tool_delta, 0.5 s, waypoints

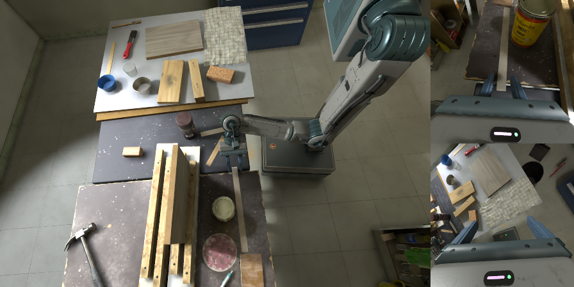R 88 530 1093, -43 90 -6, 35 23 91, 110. L 8 918 276, 6 73 -68, -100 0 -9, 36. Camera 959, -8 92 39, 100 8 0

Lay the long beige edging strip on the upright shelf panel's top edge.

R500500500500500500500 L478499525500500500500
